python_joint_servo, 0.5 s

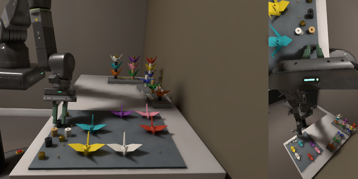R joints 43 60 110 -114 19 -23, 388 -366 32, 1 -42 -91, -100 -3 0, 20. Torso joints 529. Base. Camera 598 -1026 381, 9 95 -31, 99 -7 7
arm.servo_j([0.759, 1.046, 1.912, -1.982, 0.328, -0.407])
arm.gripper.move(0.020)
torso.move(0.529)
base.move(0.000, 0.000, 0.000)

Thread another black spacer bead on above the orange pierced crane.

arm.servo_j([0.634, 0.923, 1.927, -1.585, 0.324, -0.748])
arm.gripper.move(0.000)
